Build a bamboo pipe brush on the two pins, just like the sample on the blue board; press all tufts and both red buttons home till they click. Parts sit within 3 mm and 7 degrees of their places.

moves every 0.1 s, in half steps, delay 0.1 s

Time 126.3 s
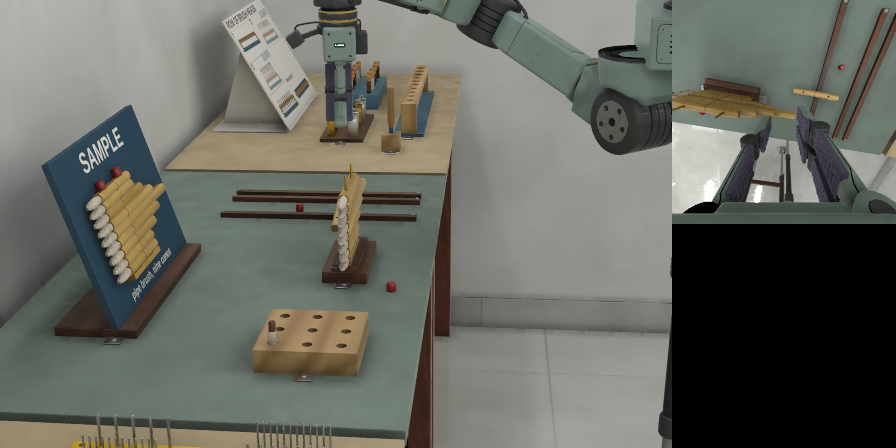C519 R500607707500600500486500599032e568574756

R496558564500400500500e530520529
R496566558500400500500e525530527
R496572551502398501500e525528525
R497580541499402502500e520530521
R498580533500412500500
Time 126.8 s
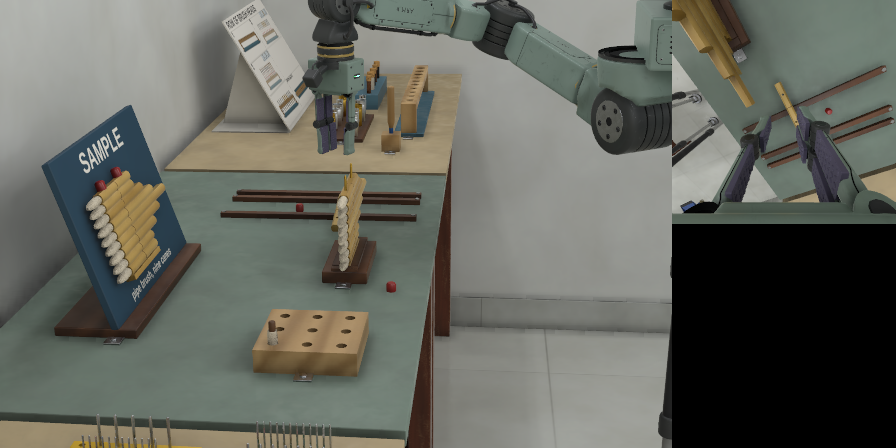C519 R499625722500600500412500548032e576582764

R499580523500434500500
R500572513502460501500
R501556504501482503500
R500536500
R500520500500500500500
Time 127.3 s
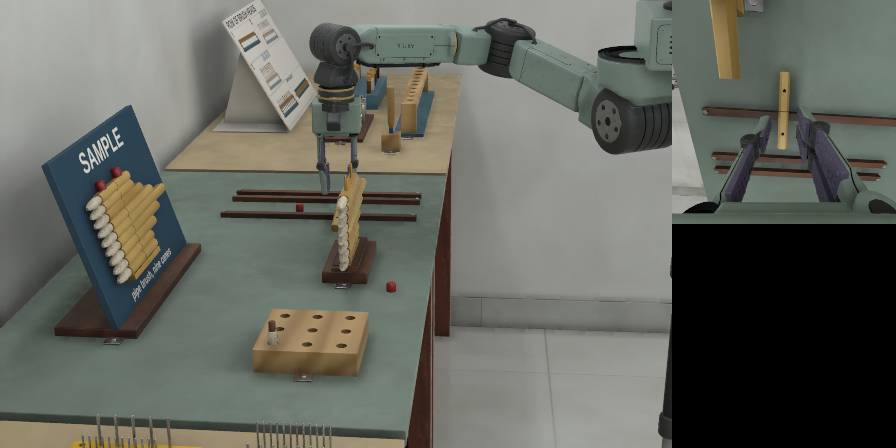C519 R499643727500600500400500507032e578592768

R500512500
hold
hold
hold
R500514500517504499500
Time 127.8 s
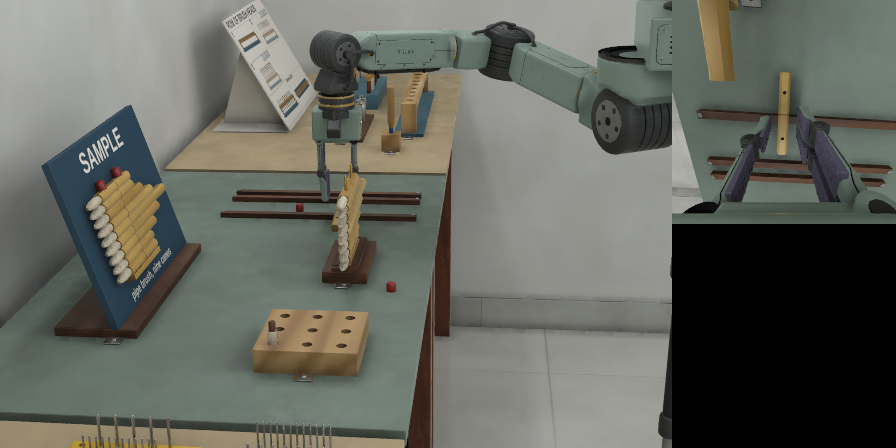C519 R498645726500600500400500508032e578593768

R502530501533508496500
R501534498526506498500
R500530500511502499495
R499520502
R500514500500500500468
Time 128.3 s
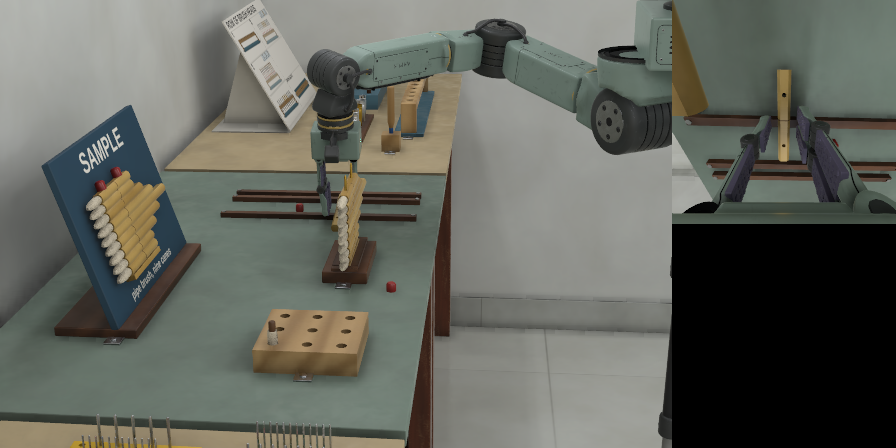C519 R499652727502599517401500511031e574591765

hold
hold
hold
hold
hold
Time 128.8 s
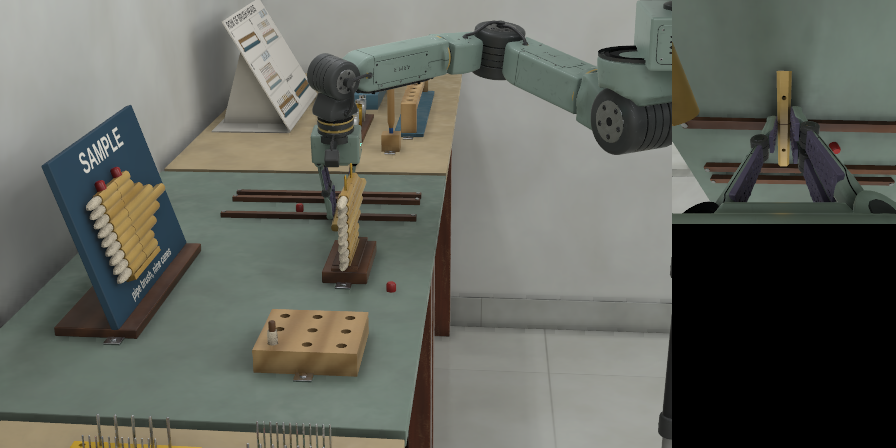C519 R499653727502599516401500511015e574592765

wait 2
R500486500
R501466498
R499438491499504504500
R497416478499508510500
R492398453499518523500
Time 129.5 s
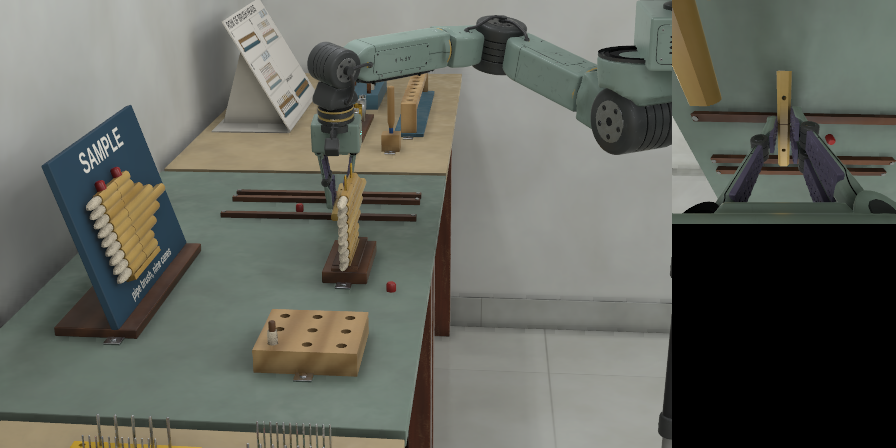C519 R499646726501599516401499512015e574588765

R490396427499528534500
R487406401497534541500
R484422383493536546500e482456471
R481436372489536551500e465476465
R481446367485536552500e448494460
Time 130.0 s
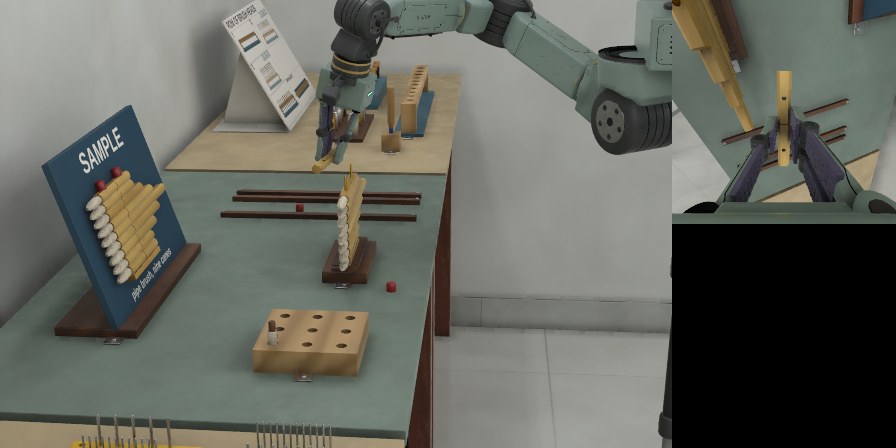C519 R496621705474595517412469537015e573574759

R481458365481536551500e441490449
R481464361479534550500e429496434
R481472361477532551500e421506421
R481478359472530552500e423500407
R483482355470528551500e428490392
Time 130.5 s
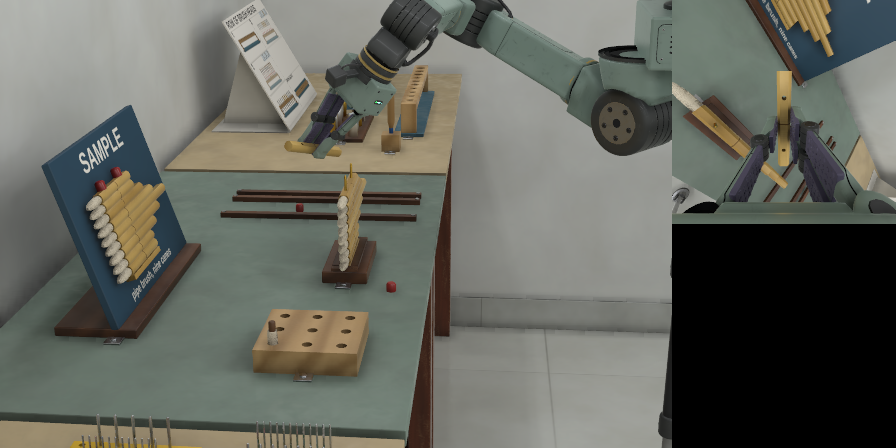C519 R491609669439577517450445567015e556573743

R483486355468526551500
R481492359467522550500
R480498356466518552500
R481502359464516551500
R483508360462514551500e469524353
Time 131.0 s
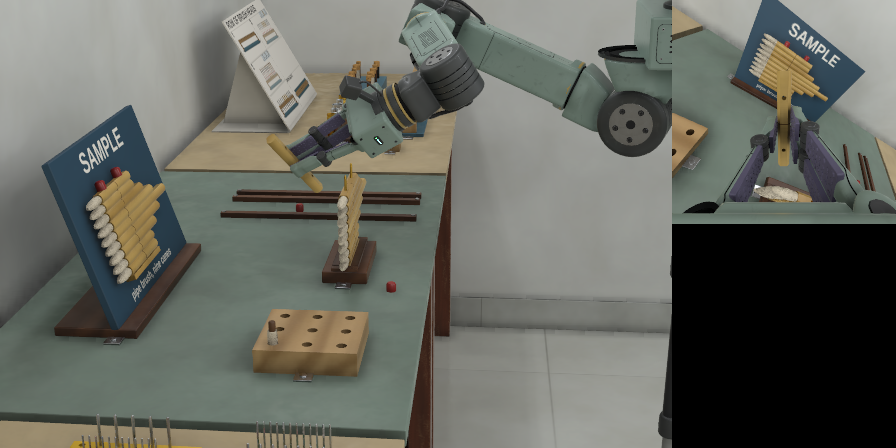C519 R486606630413547516493455589015e539572710

R483516360462510551500e479536354
R484524364463506549500e497530351
R485538368467502542500e515518353
R485548379473500535500e531514356
R488558408482498523500e530522385
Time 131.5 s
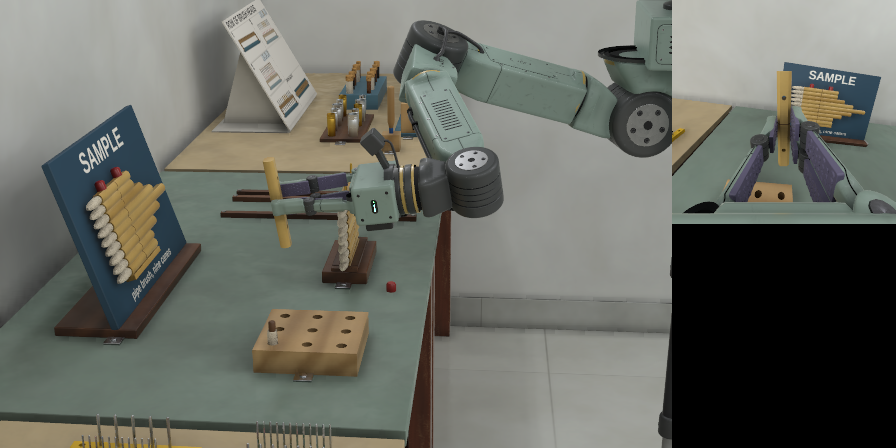C519 R482611593402510515514490598015e536579670

R492564441490498511500e518536428
R493556477e504532468
R495542496e503514484
R497528503e503502491
R499522502e505498491
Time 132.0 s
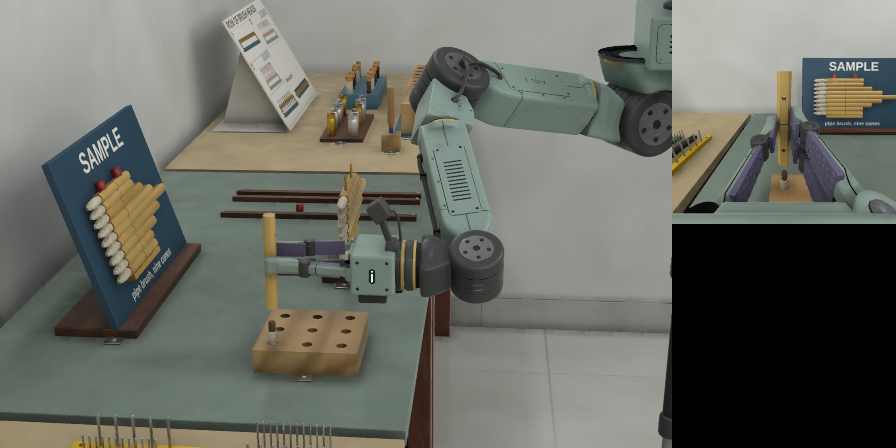C519 R480625578401500513513500599015e540585651

R497516501
R497514501
R499512502
R499514502
hold
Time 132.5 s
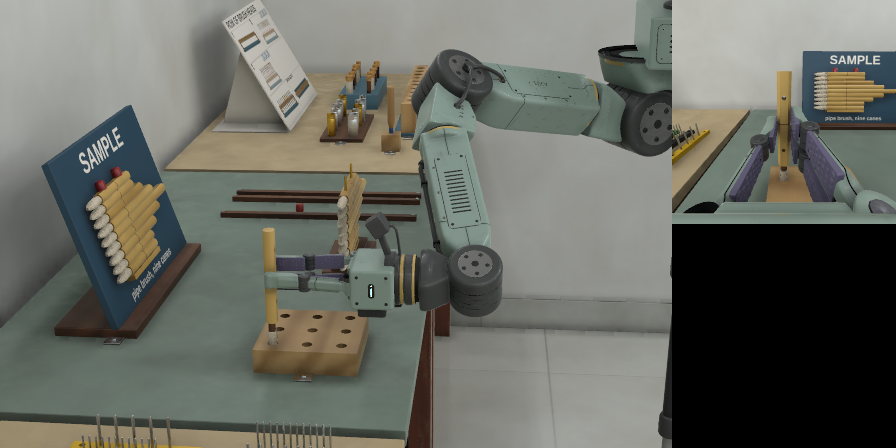C519 R480629578401500514514500599015e541586649

R500504500
hold
hold
R500508500
R500514500
R500514500
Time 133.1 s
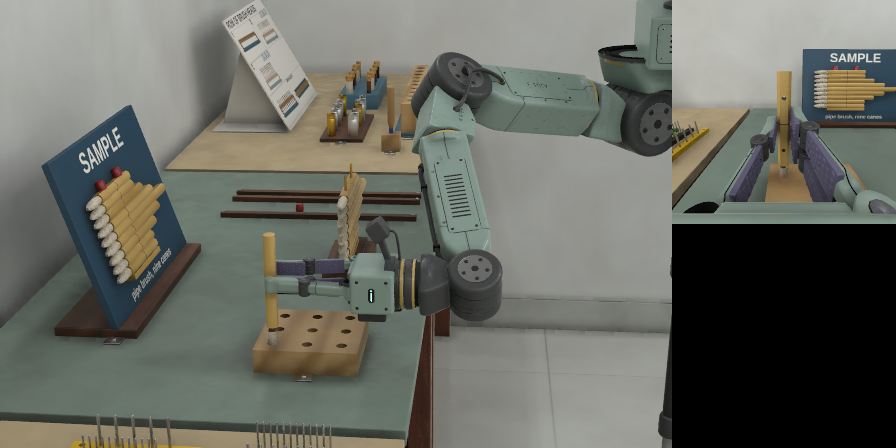C519 R480631578401501514514500599015e541587649

R500510500
hold
hold
R498494499
R500476500
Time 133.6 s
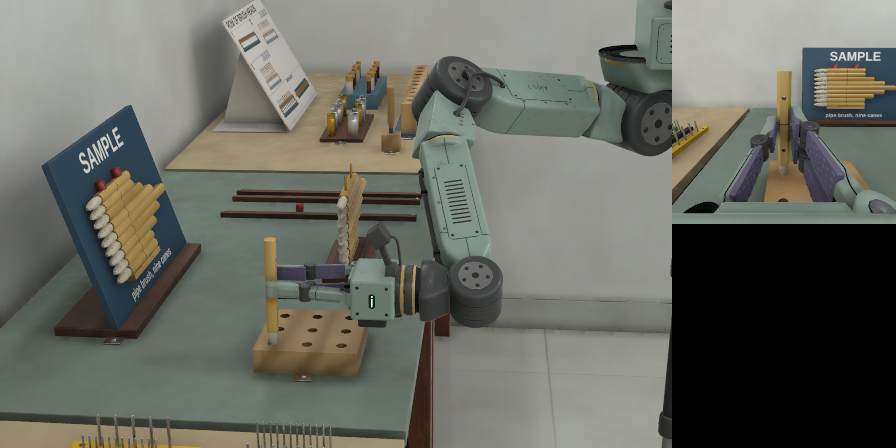C519 R480632578401500514514500599015e541588649

R500450500
R501430503498500499500
R502412513489502490500
R504400531473502480500e501426561
R513402557456506468500
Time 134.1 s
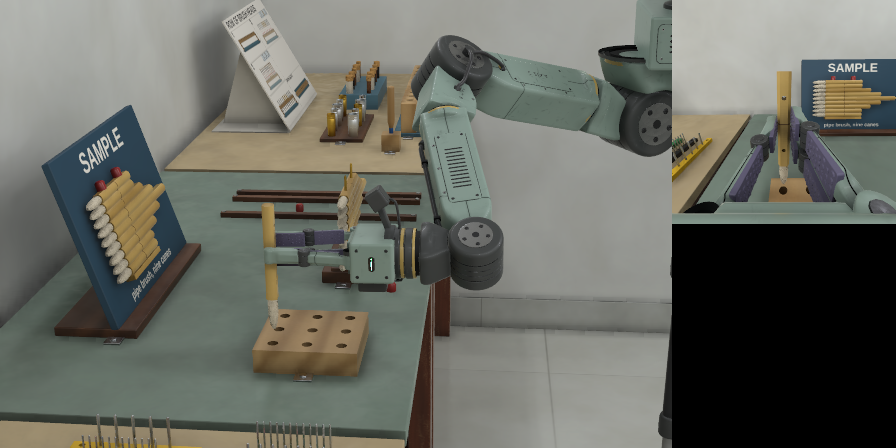C519 R480618579401504514514503599015e541579653

R520412580444510458500
R521432595442516453500e479484628
R522444606440524451500e477510625
R523460615443530449500
R526468618445534450500e499508611
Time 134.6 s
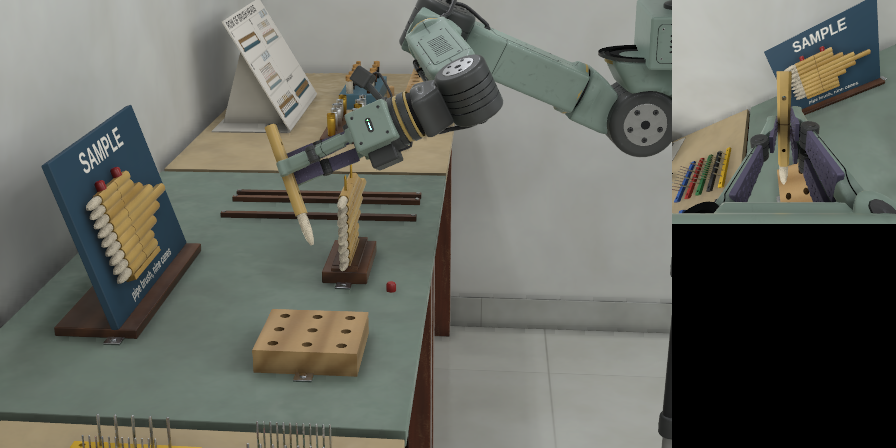C519 R485597600412546512533541585015e538569683

R529478621449540449500e504512602
R529488621454544447500e505524592
R529498623459548446500e517510594
R529504621463550446500e530494594
R531512622468552445500e537486590
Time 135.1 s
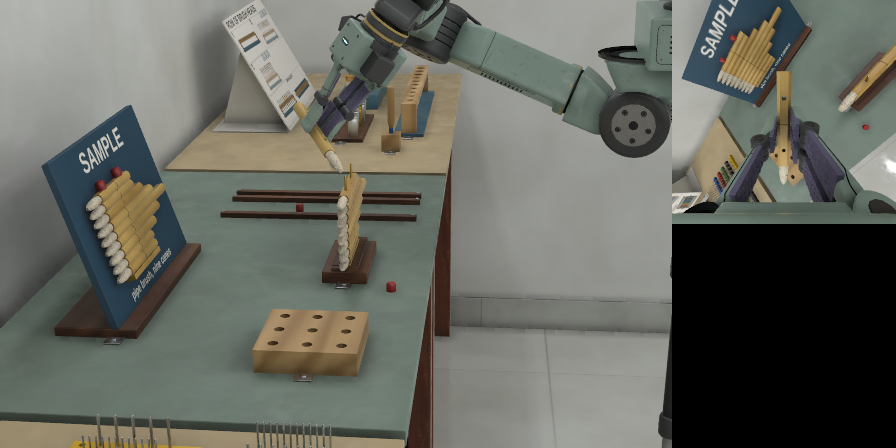C519 R493592632446584507577546544015e539572711

R531522622473554442500e545486587
R529538615480554447500e544494578
R525552601488548454500e541496566
R518562573494532466500e531506552
R511566544496518480500
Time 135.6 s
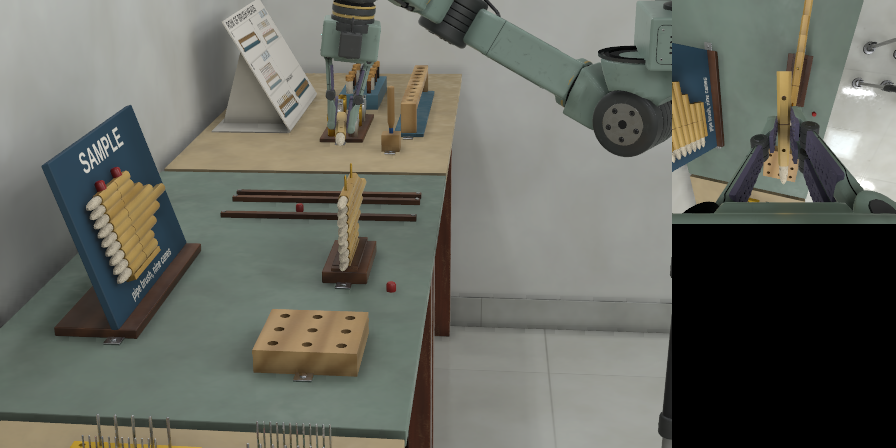C519 R501599662491600501599509494015e551569734

R504558520
R500542506
R500528500
R500524500
R500518500
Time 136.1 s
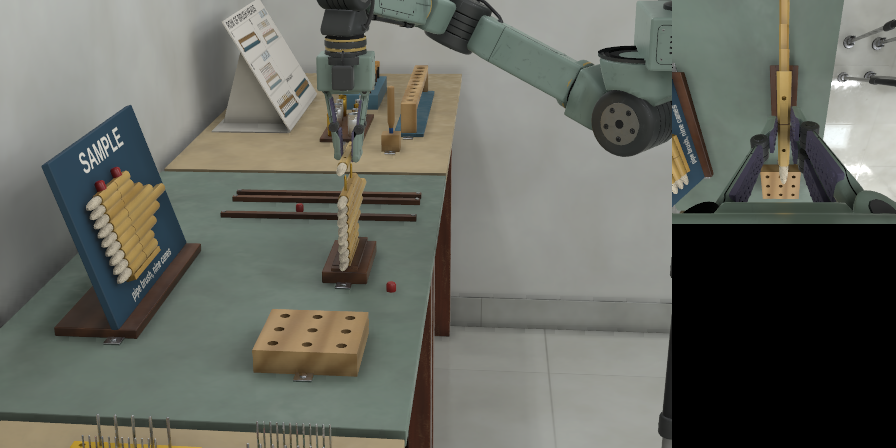C519 R503612668500600500599500486015e552574740

R499512502
R500510500
R500510500
hold
R500502500
